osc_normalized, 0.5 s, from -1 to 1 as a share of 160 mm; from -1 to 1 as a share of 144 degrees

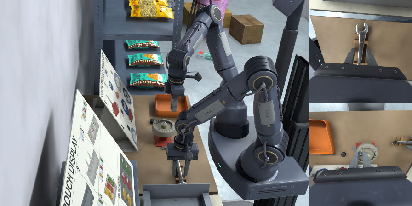R 354 -104 147, 1 0 -100, 2 100 0, 12. L 378 150 22, 0 0 -100, 99 -12 0, 34. Camera 742 1247 1025, -19 -83 -52, -98 19 6

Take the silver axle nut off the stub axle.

[-0.264, -0.143, -0.368, 0.000, 0.001, -0.143, 1.00, 0.000, 0.000, 0.000, 0.000, 0.000, 0.000, 0.38]
